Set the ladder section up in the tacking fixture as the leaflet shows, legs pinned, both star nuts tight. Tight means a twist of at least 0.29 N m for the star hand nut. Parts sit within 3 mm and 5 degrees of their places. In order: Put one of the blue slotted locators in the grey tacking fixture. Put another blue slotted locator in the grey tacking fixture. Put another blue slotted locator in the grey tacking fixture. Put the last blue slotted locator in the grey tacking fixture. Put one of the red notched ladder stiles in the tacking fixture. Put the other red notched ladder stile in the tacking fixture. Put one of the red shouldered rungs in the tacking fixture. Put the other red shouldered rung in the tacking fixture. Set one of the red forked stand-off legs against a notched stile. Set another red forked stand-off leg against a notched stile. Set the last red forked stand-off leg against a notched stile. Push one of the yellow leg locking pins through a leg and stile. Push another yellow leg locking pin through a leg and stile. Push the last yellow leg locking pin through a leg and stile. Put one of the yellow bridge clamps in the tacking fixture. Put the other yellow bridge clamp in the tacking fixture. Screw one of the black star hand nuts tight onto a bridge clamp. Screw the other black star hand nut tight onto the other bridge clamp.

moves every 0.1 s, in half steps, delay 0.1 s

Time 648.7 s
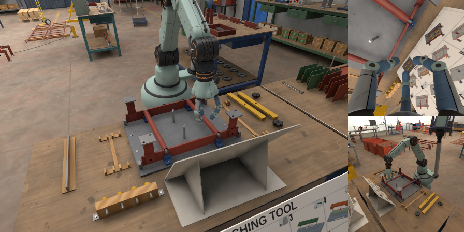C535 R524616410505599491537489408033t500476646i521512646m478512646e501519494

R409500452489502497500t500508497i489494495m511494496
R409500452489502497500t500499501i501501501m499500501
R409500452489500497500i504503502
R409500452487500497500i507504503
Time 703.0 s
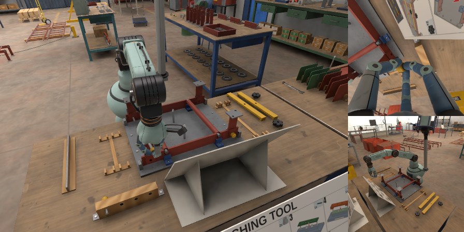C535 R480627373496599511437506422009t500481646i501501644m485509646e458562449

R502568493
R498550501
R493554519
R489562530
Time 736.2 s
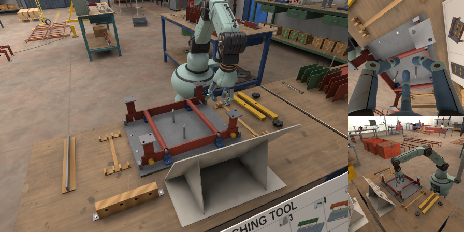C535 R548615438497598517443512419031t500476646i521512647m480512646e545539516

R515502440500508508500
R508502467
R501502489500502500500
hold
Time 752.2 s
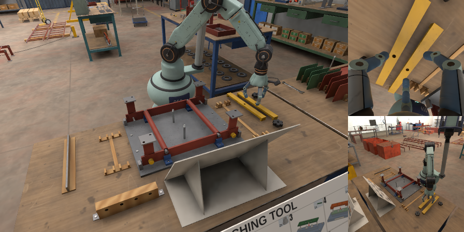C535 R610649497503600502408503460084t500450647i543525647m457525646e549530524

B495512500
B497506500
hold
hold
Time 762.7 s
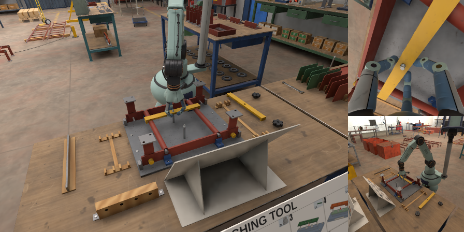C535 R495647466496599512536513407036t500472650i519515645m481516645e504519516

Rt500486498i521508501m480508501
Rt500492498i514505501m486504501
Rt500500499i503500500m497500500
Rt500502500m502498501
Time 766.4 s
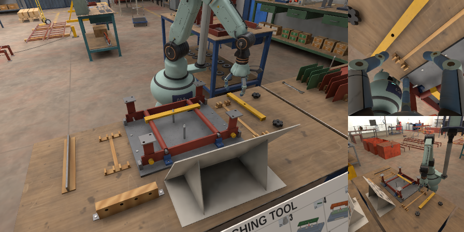C535 R583634495501600503421503439084t500450647i543525646m457525647e529515534

R552532517499520498500
R543542515499518498500
R534546512499516498500
R522542506499512498500
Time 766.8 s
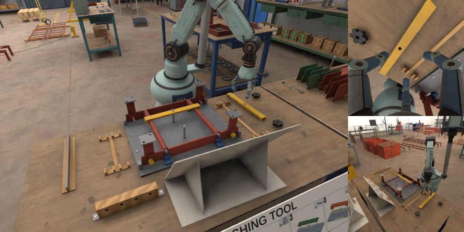C535 R594641499502600502413503451084t500450647i543525646m457525647e538519532

R514536505499508498500
R505538503499506498500
R501540502500506500500
R500526500
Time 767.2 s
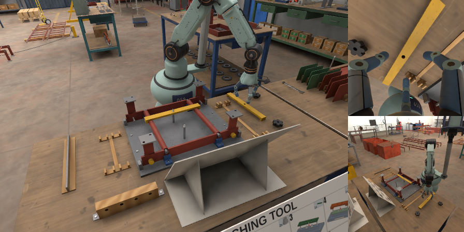C535 R597650500503600502409504458084t500450647i543525646m457525647e544524529

hold
hold
hold
R498520507498500499500t500505500i495498500m504497500
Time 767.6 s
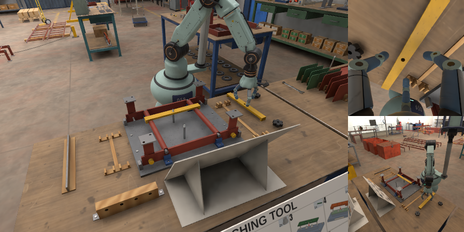C535 R597653500503600502409503460084t500450647i543525646m457525647e546525528

R495538512
R498542509t500505500
R501538504t500501500i499499500
R500524500t500508499i491494499m510495498
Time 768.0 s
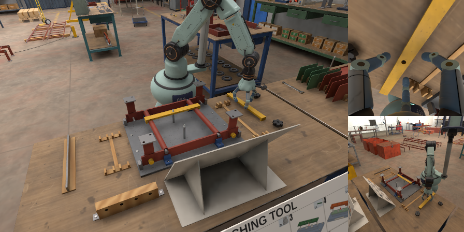C535 R597661502503600501409503460075t500455647i539523647m460523647e550529526

R498508501t500501500i499499500m501500500
Rt500508499i490494498m510495498
R500500500t500498500i502502500m497501500
Rt500510500i491495500m509495500
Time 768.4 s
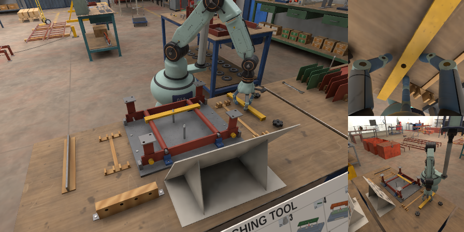C535 R597663502503600501409503460066t500459646i535520646m465520646e550529525

Rt500508504i494496502m506496502
Rt500515500i489494499m511494499
Rt500517498i488493498m512493498
Rt500520495i487492496m514492496
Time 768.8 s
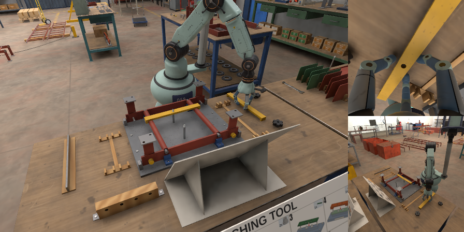C535 R597663502503600501409503460048t500469649i527516647m472516647e550529525

Rt500518496i487491495m513491495
Ri488488493m512488493
Ri490487494m509487494
Ri493487495m507487495
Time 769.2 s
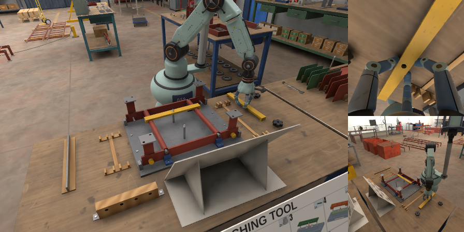C535 R597663502504600501409504460033t500475649i518515645m482515645e550529525

Rt500517494i495489496m505488496
hold
hold
R500488500
R500472500500498500500
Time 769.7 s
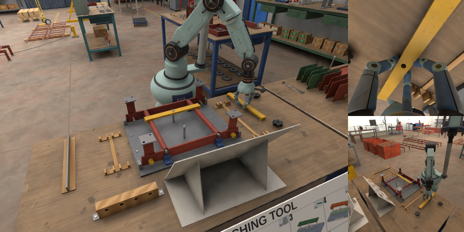C535 R597663502504600501409504460032t500474649i518514644m482514645e550529525

R500448500500494500500
R500426500500490500500
R499408498502486499500
R497404497502484499500
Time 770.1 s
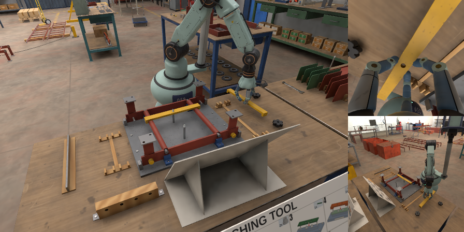C535 R597653502504600501410504456032t500474649i518514644m482514645e545524529

R495414495502484499500
R492430494502484499500
R489438490501486502500
R486442485501486502500
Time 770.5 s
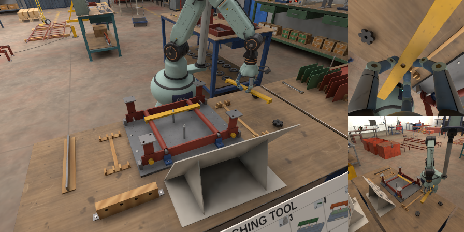C535 R596635501504600503417505445032t500474649i518514644m482514645e535517534

R480444480502484499500
R476446479502484499500
R476456479500486500500
R479468483500488500500
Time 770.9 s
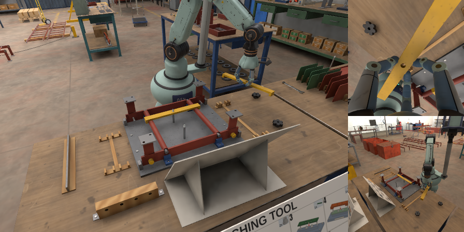C535 R591624497503600504424505436032t500474649i518514644m482514645e529514537

R481478484502490499500
R481480482502490499500
R471478475500488500500
R462474467500484500500
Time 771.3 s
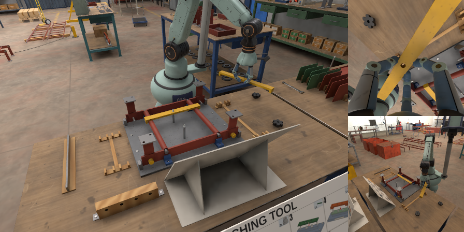C535 R587619493504600505430506429032t500474649i518514644m482514645e525513537

R454476460500480500500
R449482456502478501500
R445488450502476501500
R438492446500472500500
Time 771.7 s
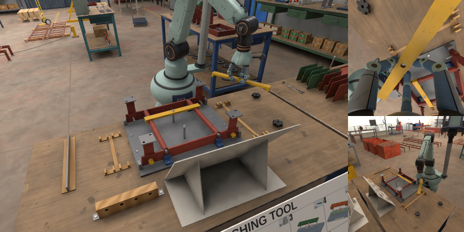C535 R577615485503600506441507420032t500473649i518514644m482514645e522512537

R428494438500468500500
R420494432502464499500
R416496427502462499500
R418496426500462500500
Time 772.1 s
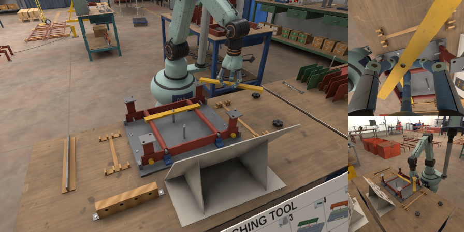C535 R562614471502600508462508408032t500473649i518514644m482514645e519513533

R419496428501462502500
R422496432501466502500
R424496433500468500500
R427496435500468500500
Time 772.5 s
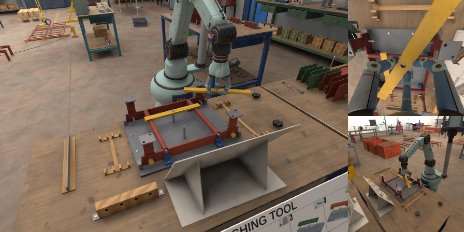C535 R544614455500600509489509401032t500473649i518514644m482514645e517516525

R430498438500472500500
R437502442500474500500
R443508449500478500500
R448512454501482502500
